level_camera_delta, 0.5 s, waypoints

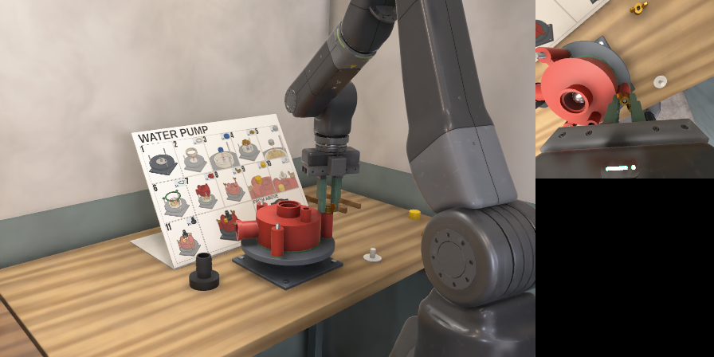R 131 356 1023, -1 100 0, 96 1 27, 17. Base. Camera 484, 0 28 96, 100 -1 0

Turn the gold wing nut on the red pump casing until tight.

R500500501500524499483
